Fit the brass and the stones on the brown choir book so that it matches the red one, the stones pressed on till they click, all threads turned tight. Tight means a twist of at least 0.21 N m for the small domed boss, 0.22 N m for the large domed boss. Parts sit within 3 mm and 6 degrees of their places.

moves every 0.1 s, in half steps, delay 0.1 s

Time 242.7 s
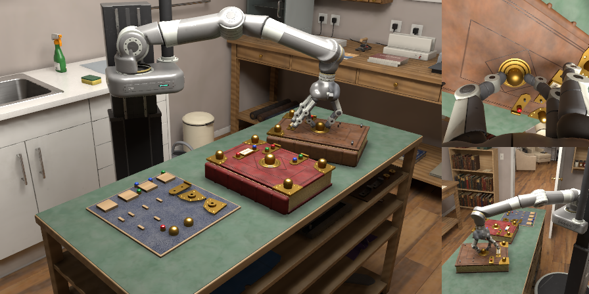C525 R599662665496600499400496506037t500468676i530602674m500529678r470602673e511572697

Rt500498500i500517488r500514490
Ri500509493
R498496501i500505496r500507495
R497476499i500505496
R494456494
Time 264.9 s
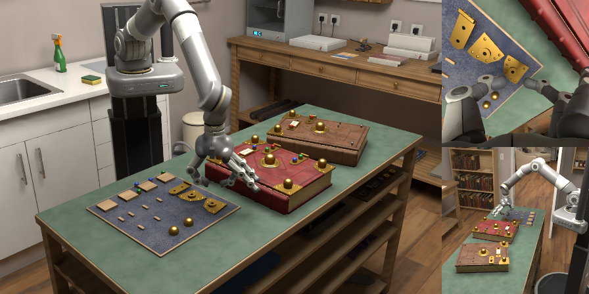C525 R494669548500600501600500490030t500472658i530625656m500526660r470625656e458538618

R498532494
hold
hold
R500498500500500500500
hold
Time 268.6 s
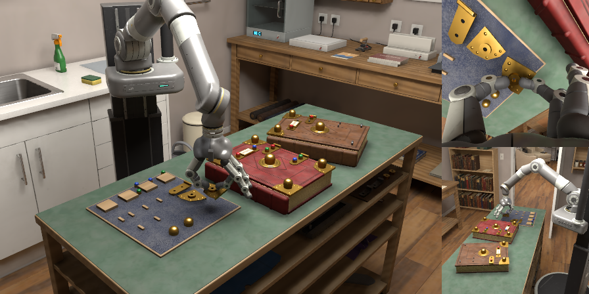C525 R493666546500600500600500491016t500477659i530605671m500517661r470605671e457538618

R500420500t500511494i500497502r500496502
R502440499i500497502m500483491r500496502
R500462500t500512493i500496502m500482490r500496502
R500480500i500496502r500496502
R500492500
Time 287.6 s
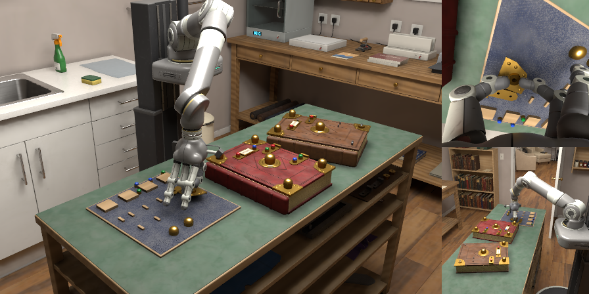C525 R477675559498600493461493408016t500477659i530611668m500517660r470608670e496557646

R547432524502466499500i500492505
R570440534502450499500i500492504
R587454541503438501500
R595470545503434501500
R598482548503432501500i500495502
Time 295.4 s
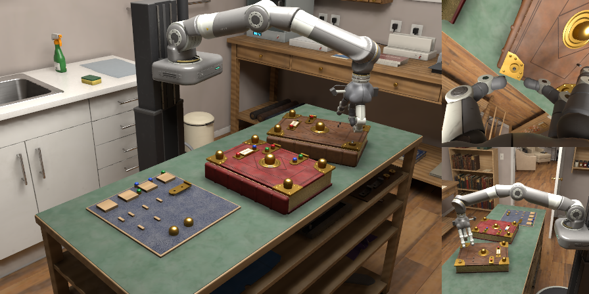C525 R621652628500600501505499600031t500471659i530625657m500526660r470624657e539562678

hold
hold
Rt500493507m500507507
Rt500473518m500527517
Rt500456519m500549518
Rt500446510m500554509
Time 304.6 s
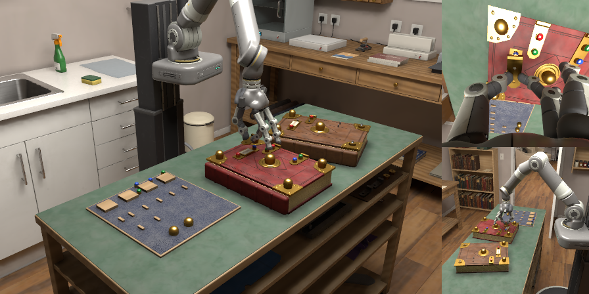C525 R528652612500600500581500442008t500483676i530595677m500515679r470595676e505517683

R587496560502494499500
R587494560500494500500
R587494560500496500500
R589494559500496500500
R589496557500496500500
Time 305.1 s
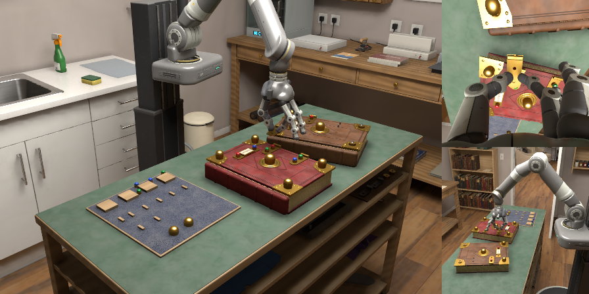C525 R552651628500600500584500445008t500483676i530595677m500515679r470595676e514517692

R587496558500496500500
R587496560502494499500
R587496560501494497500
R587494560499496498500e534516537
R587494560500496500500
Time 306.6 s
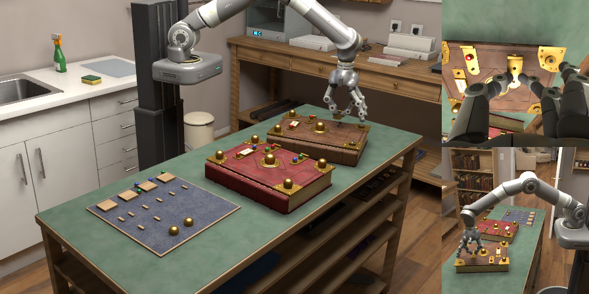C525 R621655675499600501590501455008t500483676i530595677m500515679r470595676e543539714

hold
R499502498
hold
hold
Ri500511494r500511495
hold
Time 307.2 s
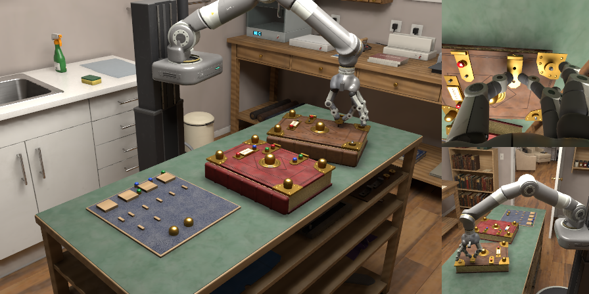C525 R622659676500600500590500456008t500483676i530595677m500515679r470595676e545541714

Ri500511494r500510494
Ri500510494r500510494
Ri500510493r500510493
Ri500510493r500510493
Ri500510493r500510493
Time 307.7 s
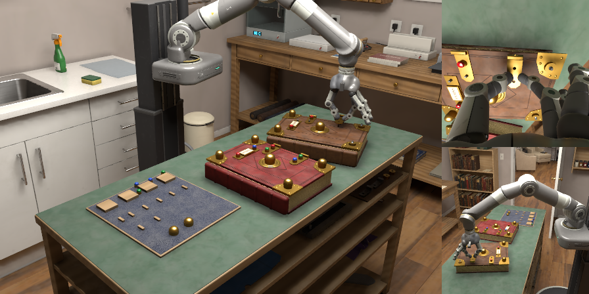C525 R622659676500600500590500456008t500483676i530611668m500515679r470611667e545541714

Ri500509493r500509493
hold
hold
R499504498
R497508499
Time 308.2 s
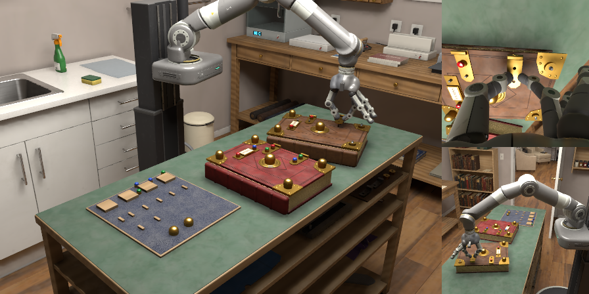C525 R622659676500600500590500456008t500483676i530622659m500515679r470619662e545541714

R497512499
R500512500
R500512500
R500512500
R500512500
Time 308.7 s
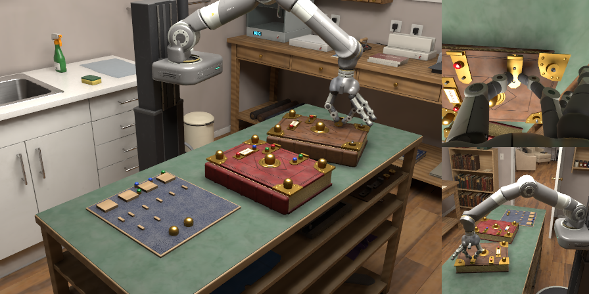C525 R622662675500600500590500456008t500483676i530623658m500515679r470618662e546542713

R500510500499500498500
hold
hold
hold
Rt500514494i500502498m500479490r500503498
Rt500505498i500501499m500493497r500501499
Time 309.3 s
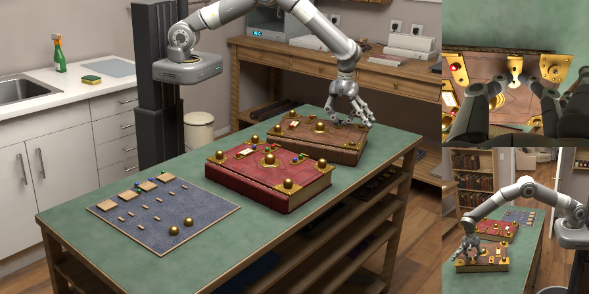C525 R622664675501600500590499456008t500483676i530623658m500515679r470618662e546543713

Rt500499500i500500501m500501500r500499500
Rt500498500i500499501m500502500r500499501
Rt500496500m500504500
Rt500495500m500505500
Rt500488500i500501499m500512500r500502498
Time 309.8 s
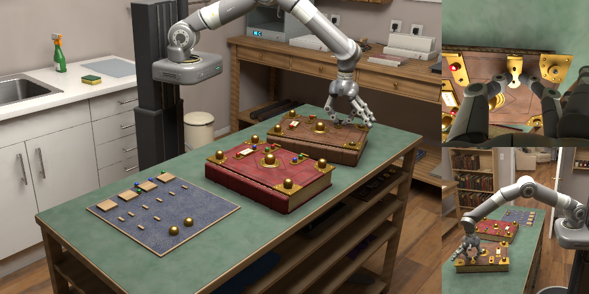C525 R622664675501600500590499456011t500482676i530622659m500517679r470619662e546543713

Rt500488500i500502499r500504496
Rt500491500r500505496
Rt500496500i500501499
hold
Rr500505496
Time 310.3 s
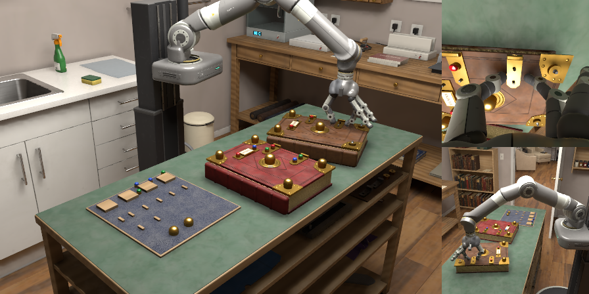C525 R622664675501600500590499456035t500470676i530624657m500528679r470620661e546543713

R500496500
R499478498
R494456494r500501499
R474444475498498501500
R453444453
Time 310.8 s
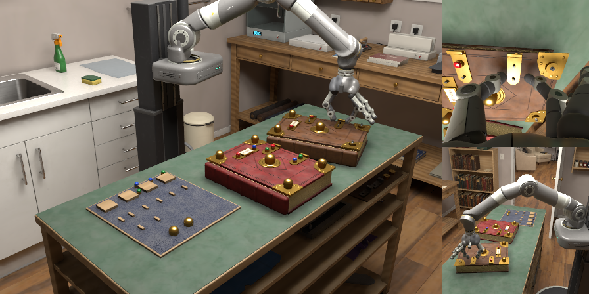C525 R622659675501600500590499456036t500470676i530624657m500529679r470625657e544540713

R438460435497496503500
R429480426497496503500
R426496425497496503500e476476475
R425502423497496503500e478482474
R425506423497496503500
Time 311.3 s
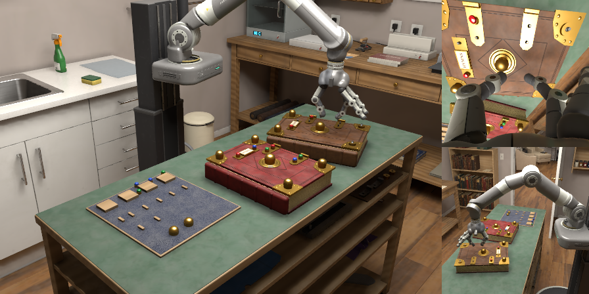C525 R605650658500600497591499459036t500470676i530625657m500529679r470625657e536530708

R423508421497496503500
R424506423496496501500
R426504425496496501500
R426506425494496502500
R425508423
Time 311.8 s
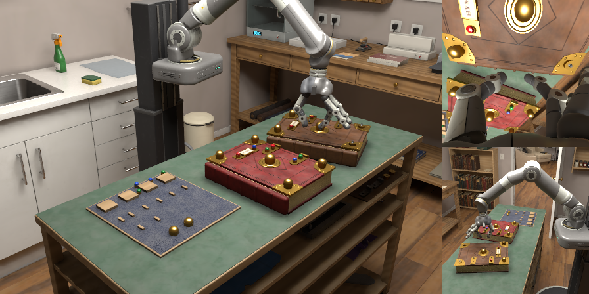C525 R584652637498600494593499463036t500470676i530625657m500529679r470625657e528526698

R425506423496496501500
R425506423496496501500
R425506423494496502500
R425506423495496504500
R425506423497496503500
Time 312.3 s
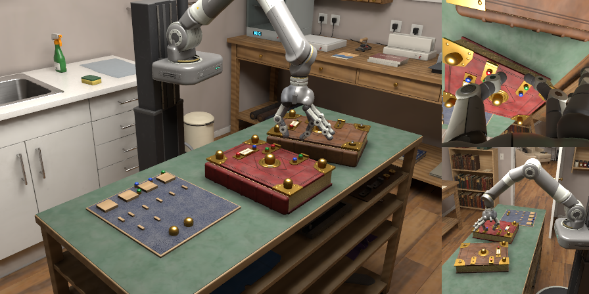C525 R563654615497599490594499467036t500470676i530625657m500529679r470625657e521526688

R425506423496496501500
R424506423494496502500e476510464
R424506423e476512464
R425506423496496501500
R425506423496496499500
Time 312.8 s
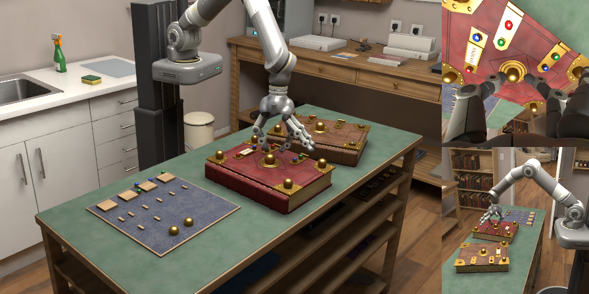C525 R542656594496599487595500470036t500470676i530625657m500529679r470625657e514528676

R426508425494496500500
R426506425494496502500
R425506423496496501500
R425506421496496501500
R424506423494496500500
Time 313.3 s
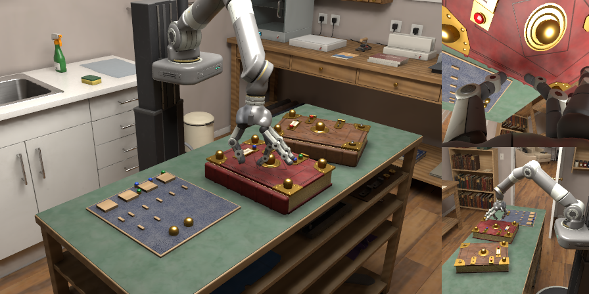C525 R522657572495598483597500474036t500470676i530625657m500529679r470625657e504534663

R426506425494496500500
R426506425494496502500
R425508423
R425508423496496499500
R425508423494496500500
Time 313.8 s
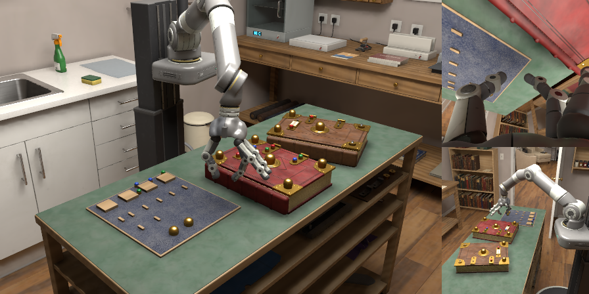C525 R501659551495598479597501477036t500470676i530625657m500529679r470625657e493544651

R424512425494496500500
R429520426494496500500
R436534434
R449544446496498501500
R469544467
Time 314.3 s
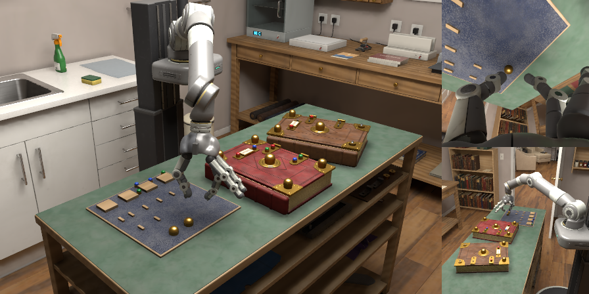C525 R481664531495597476598500481036t500470676i530625657m500529679r470625657e479562640

R486536484
R496520495497498499500
hold
R500500500498500501500
hold
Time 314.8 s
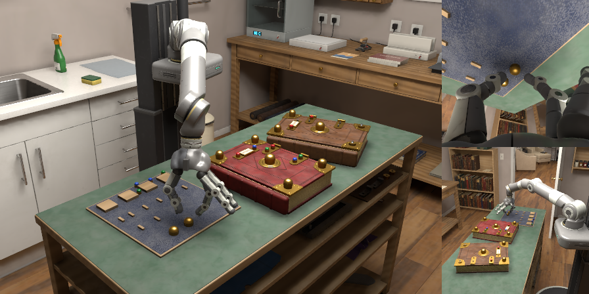C525 R476672526496597474598500482036t500470676i530625657m500529679r470625657e476572637

hold
R501512497
R501526496
R500532494
R499524492
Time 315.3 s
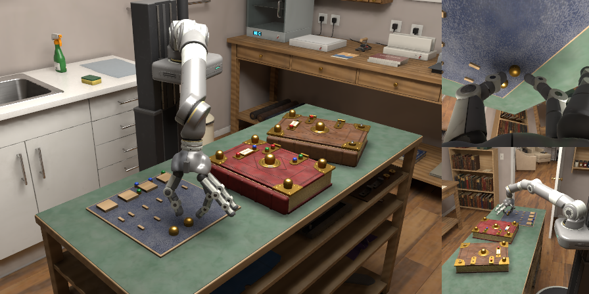C525 R476675526495596474598500482036t500470676i530625657m500529679r470625657e476575636

R499516496
R499510498
hold
hold
hold
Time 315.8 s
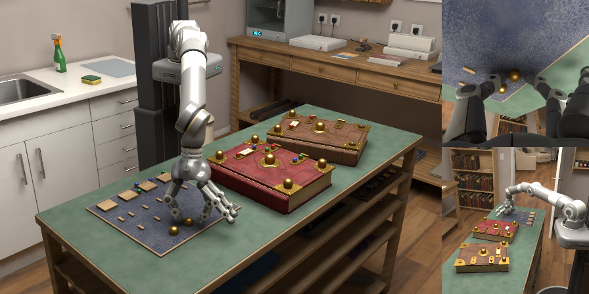C525 R476679524495596474598500482035t500470676i530625657m500529678r470625657e475580636

R500502500t500505500m500494500
R500504500
Rt500505500m500494500
R500502500t500505500m500496500
R502492499t500507498i500498502m500490497r500498502
R503480501t500513495i500494505m500480492r500494505
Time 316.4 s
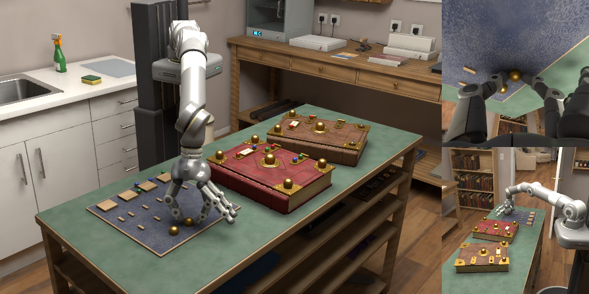C525 R476679524495596474598500482025t500474676i530625657m500523679r470625657e475581636

R506460504499498498500t500513495i500493506m500479491r500493506
R515448512499494498500t500505498i500492506m500494498r500493506
R534442524500490500500t500494503i500505496m500513505r500505496
R552446539501484502500m500515506
R564458549500480500500e536418530
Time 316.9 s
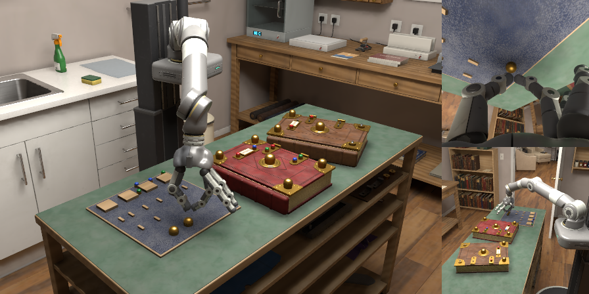C525 R480669527497596473599499486004t500483673i530618662m500510674r470619662e477568638

R544478533502486499500e524456519
hold
hold
R497502499
hold
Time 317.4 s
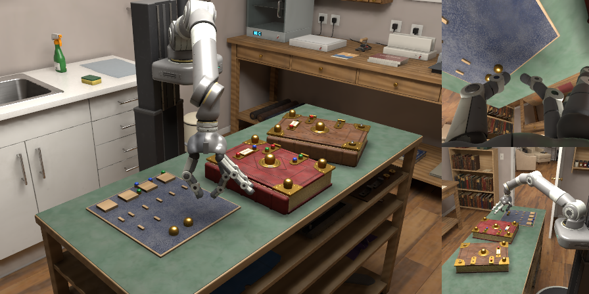C525 R489664533499596474600500496019t500477676i530625657m500520678r470623658e482557642

R500500500t500497500m500503500
R487504492500502500500t500492500m500508500
R469508484500504500500m500508500
R455520476502506499500
R449534471502508499500
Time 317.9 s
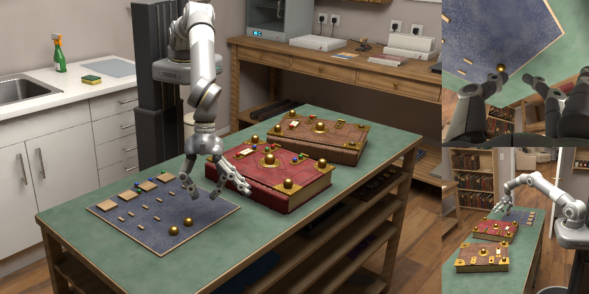C525 R486664532499596474600500495031t500472676i530625657m500526678r470623658e480559641

R455540476500506500500
R471532483500504500500
R487518492
hold
R500500500
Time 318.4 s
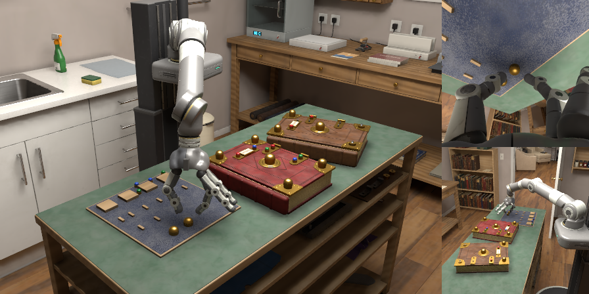C525 R476672526498597475599500490035t500470676i530625657m500529678r470623658e475573637

hold
hold
R499510498
R500524494498500501500
R499532492
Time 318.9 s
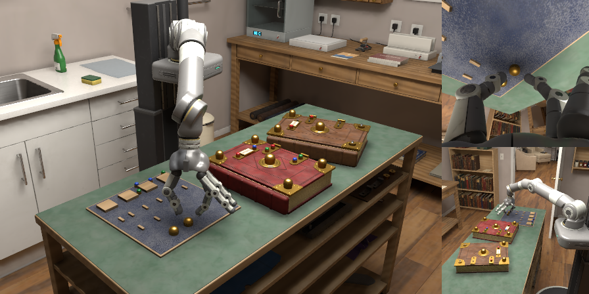C525 R476674526498597475599500490035t500470676i530625657m500529678r470623658e475573637

R499526492
R498518494
R499510496
R499506498
R500502500
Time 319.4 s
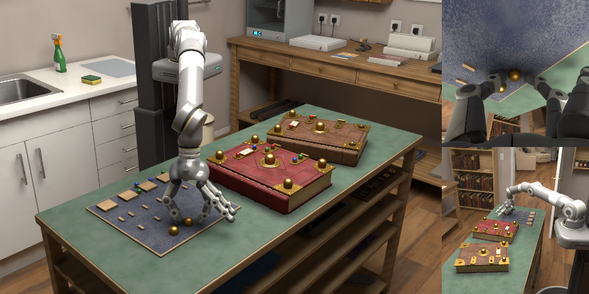C525 R476679524498597474599500490035t500470676i530625657m500529678r470623658e474580636

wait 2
Rt500504500m500495500
hold
Rt500504500
Rt500504500m500495500
Rt500504500
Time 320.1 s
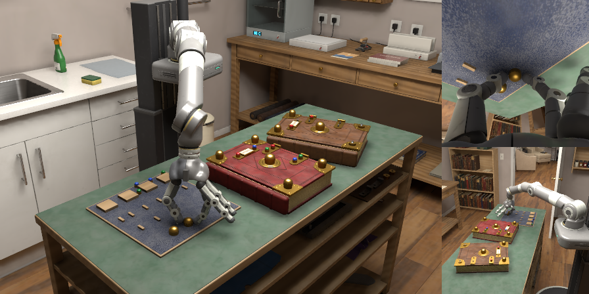C525 R476679524497597474599500490027t500473676i530625657m500523678r470623658e474581636

Rt500501500m500498500
Rt500507498i500497502m500490496r500499501
Rt500513495i500494505m500480492r500495504
Rt500517494i500493506m500476490r500492507
Rt500515495i500492506m500479492r500492507
R500498500t500510497i500492506m500487495r500492506
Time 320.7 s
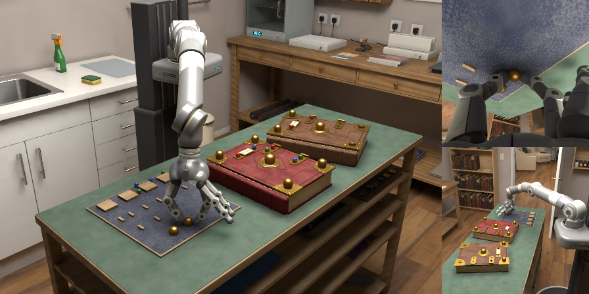C525 R476680524497597474599500490020t500475675i530620661m500519677r470619662e474581636

R500494500t500507498i500492506m500491497r500492506
R500488500i500492505
R500478500i500492505r500498501
R500472500i500492505
R500470500i500492505m500490497
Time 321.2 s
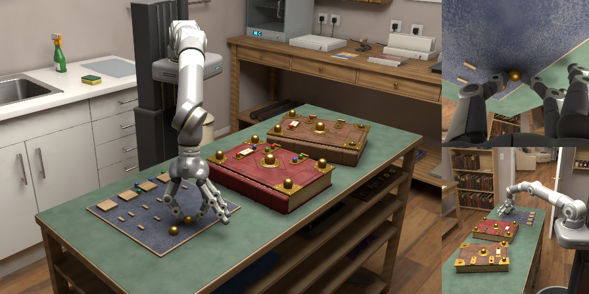C525 R476677524498597474599500490021t500475675i530607670m500520677r470608670e474579636

R500472500t500510497i500493504m500487495r500497501
Rt500512496i500496502m500484494r500496502
Rt500513496m500481493r500495503
R500500500t500514495i500498501m500478491r500494503
Rt500516494m500476490
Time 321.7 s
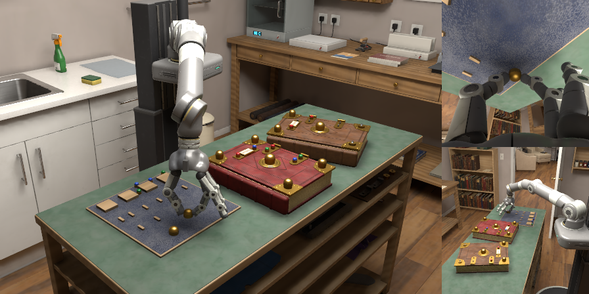C525 R476672524498597474599500490020t500476675i530599675m500520677r470604672e474575636

R501492502i500498501
R506480504500498500500m500476490r500497501
R514468510500496500500r500497501
R529460521500490500500
R546462534500486500500
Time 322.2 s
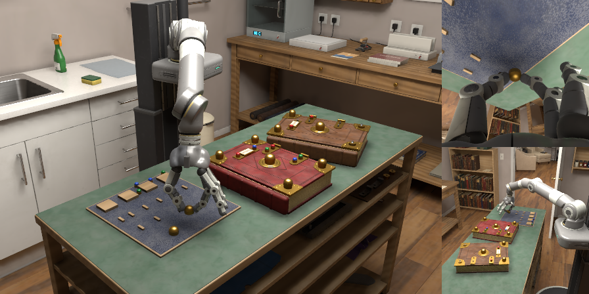C525 R477669525498597474600500491020t500476675i530597676m500520677r470596675e475571637

R564468547501482502500
R573476555501478502500
R580482558502476499500
R584486561502474499500
R584488561502474499500
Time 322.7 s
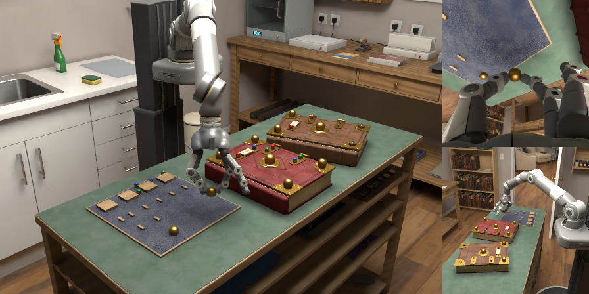C525 R495661538502596474600500510020t500476675i530597676m500520677r470595676e482551644

R584490561500474500500
R584492561500474500500
R584492561502474499500
R586490561502474499500
R586490561500474500500
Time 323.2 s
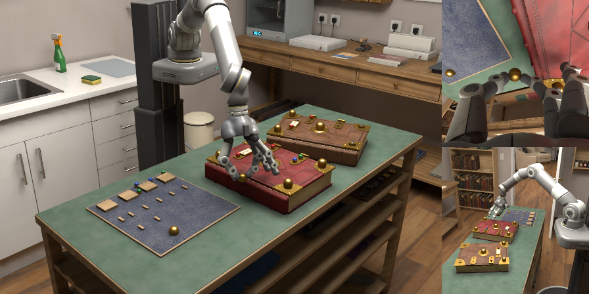C525 R518658555509596475594500535020t500476675i530597676m500520677r470595676e488539652

R584492561500474500500e531478527
R584490561502474499500
R584490561502474499500
R583490559500476500500
R584492561500474500500
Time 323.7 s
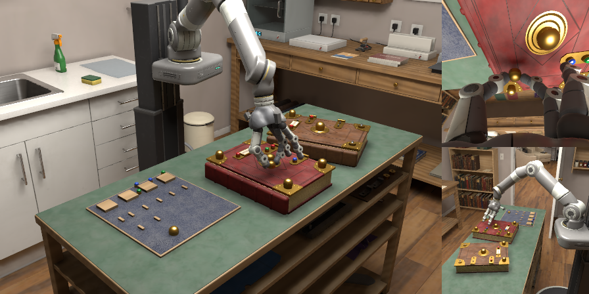C525 R542656571515597478582500557020t500476675i530597676m500520677r470595676e496533660

R586490561502474499500
R584492561502474499500
R583492559500474500500
R586492561500474500500
R586490561500474500500
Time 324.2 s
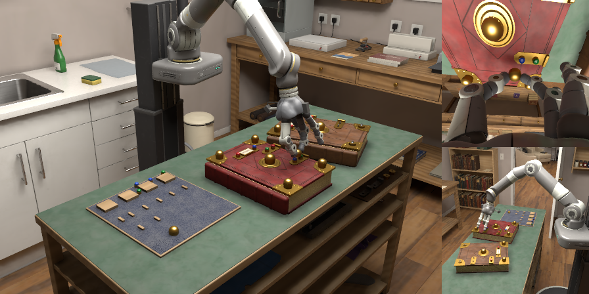C525 R565654588519597483566500575020t500476675i530597676m500520677r470595676e503531665

R584490561502474499500
R584490561502474499500
R585492559500476500500
R586492561499474498500
R586490561499474498500
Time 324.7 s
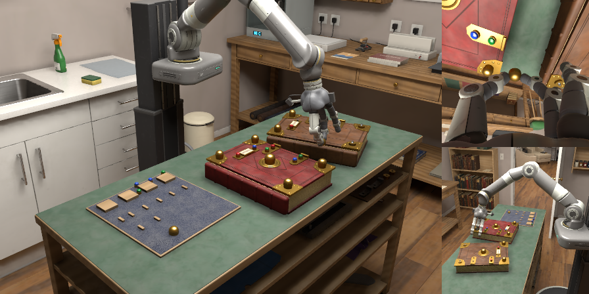C525 R589651605523597488545500589020t500476675i530597676m500520677r470595676e511532669

R583492559500474500500
R584498561500474500500
R582506558500476500500e544528516
R574514552499478498500e543532514
R557524541499482498500
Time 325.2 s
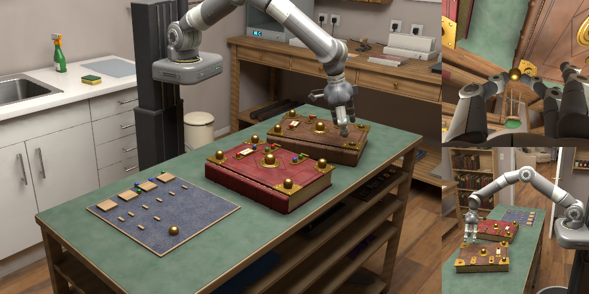C525 R612651622525597494522500598020t500476675i530597676m500520677r470595676e521538673

R535532526500488500500
R517526511
R505514502
hold
R498498501
